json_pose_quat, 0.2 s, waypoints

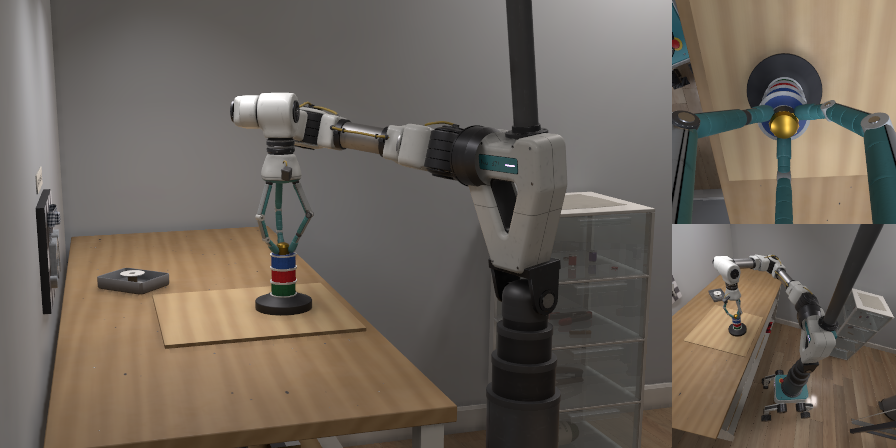R 462 -266 142, 0 0 -100, 65 -76 -1, 24, tips 0 -18 199, 16 9 199, -17 10 199. Base. Camera 1322 1380 538, -51 -84 -18, -86 52 -1
{"arm": {"position": [0.462, -0.266, 0.142], "rotation": [0.002, -0.938, -0.346, 0.002], "gripper": 0.024, "thumb": [0.000, -0.018, 0.199], "index": [0.016, 0.009, 0.199], "middle": [-0.017, 0.010, 0.199]}, "base": [0.000, 0.000, 0.000]}

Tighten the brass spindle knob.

{"arm": {"position": [0.462, -0.266, 0.143], "rotation": [0.000, -0.998, -0.061, -0.002], "gripper": 0.010, "thumb": [0.000, -0.006, 0.195], "index": [-0.002, 0.000, 0.193], "middle": [0.000, 0.000, 0.192]}}
